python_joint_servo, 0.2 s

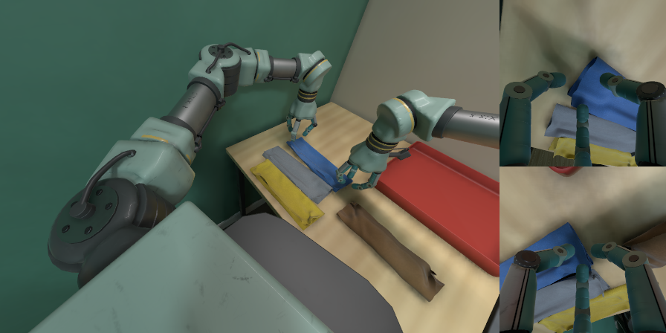R joints 105 9 -112 84 -97 86 34, 521 -1 45, 0 0 -100, -98 -19 0, 25, tips 0 -20 146, 18 10 147, -18 10 147. L joints 99 31 -107 68 -108 98 -43, 615 244 46, 1 0 -100, 66 -75 0, 50, tips 0 33 146, 28 -16 147, -28 -17 146. Torso joints 250. Base. Camera 86 50 481, 49 41 -77, 64 -77 0
right.servo_j([1.836, 0.149, -1.961, 1.470, -1.700, 1.494, 0.597])
right.gripper.move(0.025)
right.move_thumb(0.000, -0.020, 0.146)
right.move_index(0.018, 0.010, 0.147)
right.move_middle(-0.018, 0.010, 0.147)
left.servo_j([1.730, 0.538, -1.862, 1.191, -1.892, 1.707, -0.749])
left.gripper.move(0.050)
left.move_thumb(0.000, 0.033, 0.146)
left.move_index(0.028, -0.016, 0.147)
left.move_middle(-0.028, -0.017, 0.146)
torso.move(0.250)
base.move(0.000, 0.000, 0.000)

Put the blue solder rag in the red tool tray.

right.servo_j([1.837, 0.148, -1.961, 1.468, -1.699, 1.495, 0.595])
right.gripper.move(0.024)
right.move_index(0.017, 0.011, 0.147)
right.move_middle(-0.018, 0.009, 0.147)
left.servo_j([1.731, 0.534, -1.864, 1.180, -1.889, 1.713, -0.760])
left.move_index(0.028, -0.017, 0.146)
